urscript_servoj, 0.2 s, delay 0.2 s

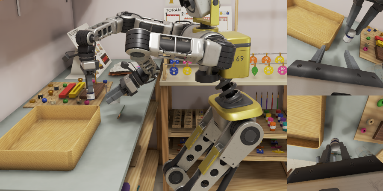R joints 104 13 -105 70 -73 84 46, 518 -48 125, 0 0 -100, 15 -99 0, 29. L joints 104 5 -120 121 -145 90 128, 444 -4 89, 85 -1 -52, -1 -100 0, 61. Torso joints 316. Base. Camera 506 1539 591, -13 -94 -31, -99 14 -4
servoj([1.8213, 0.2286, -1.8334, 1.2259, -1.2673, 1.4672, 0.8028]) # right
rq_move(188) # right
servoj([1.8128, 0.0832, -2.1014, 2.1039, -2.5229, 1.5690, 2.2340]) # left
rq_move(114) # left
set_torso([0.316])
set_base([0.000, 0.000, 0.0000])

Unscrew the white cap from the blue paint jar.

servoj([1.8264, 0.2372, -1.8592, 1.2712, -1.2609, 1.4340, 1.1115]) # right
rq_move(255) # right
servoj([1.7215, -0.0740, -2.1260, 1.9660, -2.5717, 1.6307, 2.2811]) # left
rq_move(121) # left
set_base([0.000, 0.000, 0.0003])
